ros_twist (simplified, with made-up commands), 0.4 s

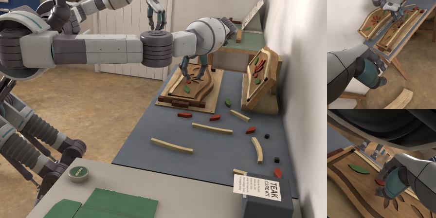R 706 206 73, -1 -3 -100, -100 -4 1, 28, tips 22 34 153, 33 82 154, 9 83 154. L 453 681 176, 0 0 -100, -86 51 0, 19, tips 21 -38 154, 34 -77 155, 9 -77 155. Camera 721 -1272 609, -9 89 -44, 99 12 6

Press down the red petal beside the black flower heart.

right_twist: {linear: {x: 0.008, y: 0.002, z: -0.024}, angular: {x: 0.02, y: 0.00, z: 0.00}}
right_gripper: {position: 0.028}
right_thumb: {thumb_x: 0.000, thumb_y: 0.000, thumb_z: 0.000}
right_index: {index_x: 0.000, index_y: 0.000, index_z: 0.000}
right_middle: {middle_x: 0.000, middle_y: 0.000, middle_z: 0.000}
left_twist: {linear: {x: 0.000, y: 0.000, z: 0.000}, angular: {x: 0.00, y: 0.00, z: 0.00}}
left_gripper: {position: 0.019}
left_thumb: {thumb_x: 0.000, thumb_y: 0.000, thumb_z: 0.000}
left_index: {index_x: 0.000, index_y: 0.000, index_z: 0.000}
left_middle: {middle_x: 0.000, middle_y: 0.000, middle_z: 0.000}
